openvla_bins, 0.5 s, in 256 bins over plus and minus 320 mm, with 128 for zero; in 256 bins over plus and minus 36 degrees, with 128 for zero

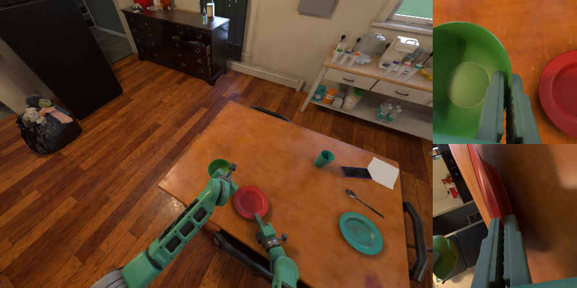R 195 350 800, -22 -47 86, 10 86 50, 3. L 63 157 784, 26 -3 97, 69 70 -16, 6. Base. Camera 1639, 0 -60 -80

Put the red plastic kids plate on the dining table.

128 128 128 128 128 128 96 128 128 128 128 128 128 1 128 128 128
